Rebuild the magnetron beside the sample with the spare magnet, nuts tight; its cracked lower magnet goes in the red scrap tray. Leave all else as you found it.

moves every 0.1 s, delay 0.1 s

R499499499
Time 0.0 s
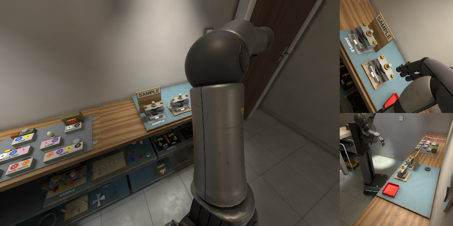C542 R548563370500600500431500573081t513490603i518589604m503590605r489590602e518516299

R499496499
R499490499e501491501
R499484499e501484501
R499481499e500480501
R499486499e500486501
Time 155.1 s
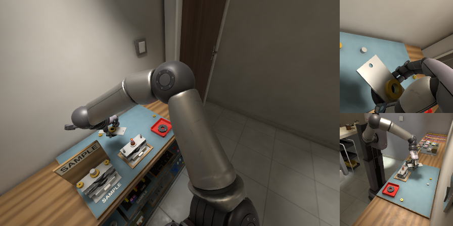C542 R437606342500600500501500600050t513509605i520571605m505570605r491536547e503529310

R524486490500470500500
R524490489500469500500
R524492489500469500500
R524496489500469500500
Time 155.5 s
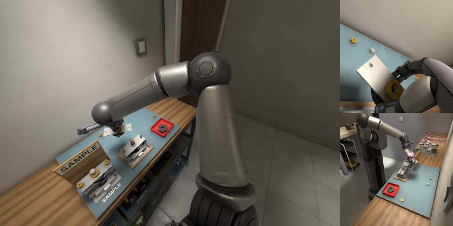C542 R446601339500600500465500594050t513509605i520571605m505570605r491536547e521526312

R524500489500469500500
R524504490500470500500
R522507490500471499500
R518510492500476499500t500518498
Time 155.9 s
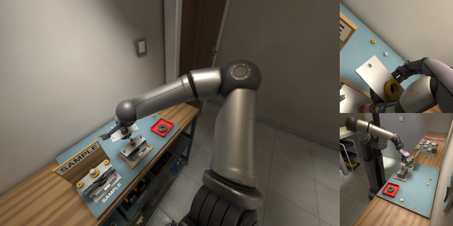C542 R455602336500600500430500572049t513509605i520571605m505570605r491536547e543533315

R513511494500483499500
R507508496500491500500
hold
hold
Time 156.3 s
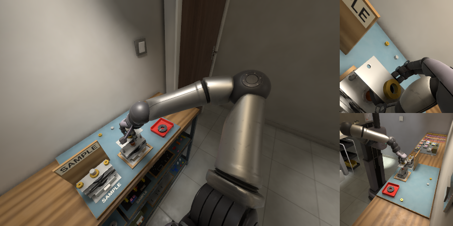C542 R458605334500600500420500560049t512509605i520571605m505570605r491536547e549537317

hold
R499506500499499500500
R498512501499498500500
R498515501
R498514500
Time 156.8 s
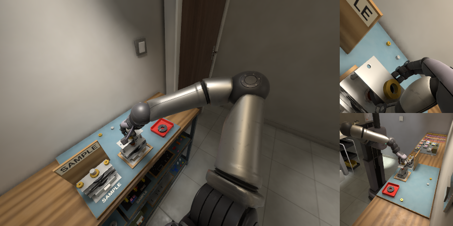C542 R458607335500600499419500559049t512509605i520571605m505570605r491536547e548538317

R499511499
R500509499
R500506499
R500506499
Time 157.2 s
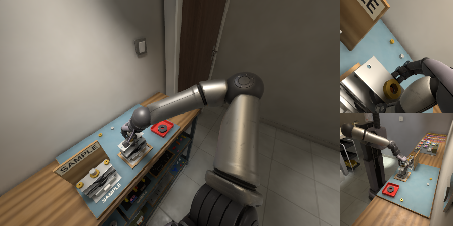C542 R458612335500600499419501558049t512509605i520571605m505570605r491536547e547539319

R499506499
R499507498
R500508497
R500510497t501514499i500493500m500494499
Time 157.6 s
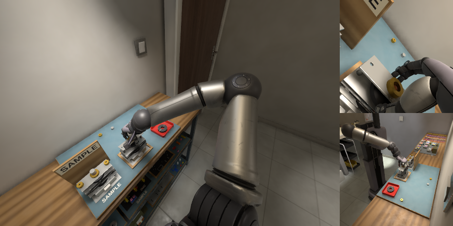C542 R458614335500600499419501558049t512509605i520570605m505569605r491536547e546539319

R499509498t501505500i500498500m500498500
R499505498t501499500i500501500m500501500
Rt501498500i500503500m500502500
Rt501497500i500504500m500503500
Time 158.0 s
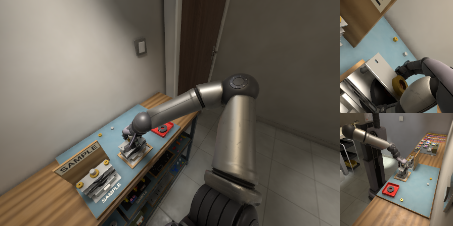C542 R458617335500600499419500558052t511507605i520572605m505571605r491536547e545540320

Rt501496500i500504500m500504500
R500500499t501495500i500504500m500506500r500499504
hold
Rt500498500m500503500r500499504
